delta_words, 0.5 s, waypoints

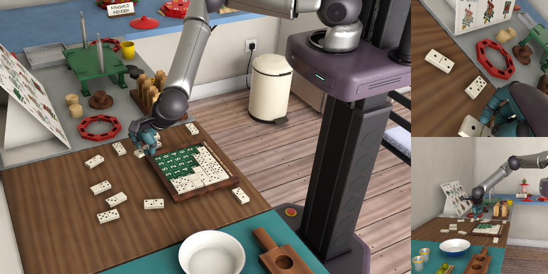R -156 825 1067, -1 100 0, -70 0 72, 10, tips 18 29 107, 18 64 108, 6 44 66, -10 40 59, -21 40 53. Base. Camera 869, 2 58 81, 100 -3 0

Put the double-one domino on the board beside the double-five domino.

R right 103 near 11 ccw 55 close 10t500506497i501493497m500501496r499502498l500501498 B500500500
